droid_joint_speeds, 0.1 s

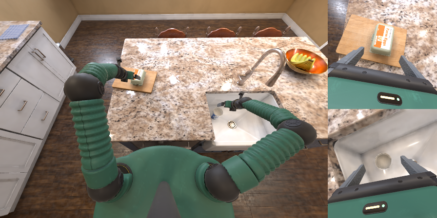R joints 65 73 42 85 -73 23 21, 560 -513 912, 41 -8 -91, -17 -99 1, 110. L joints 6 44 -2 86 37 18 -49, 710 235 1093, 58 -9 -81, -16 -99 0, 110. Torso joints 782. Base. Camera 97 -4 1750, 47 0 -89, 0 -100 0

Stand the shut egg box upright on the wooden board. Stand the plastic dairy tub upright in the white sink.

[-0.06, -0.09, 0.30, -0.32, 0.54, 0.88, -0.45, 0.00, 0.00, -0.02, 0.01, 0.03, 0.00, -0.01, 0.00, 0.00, -0.001, 0.000, 0.000, 0.00]
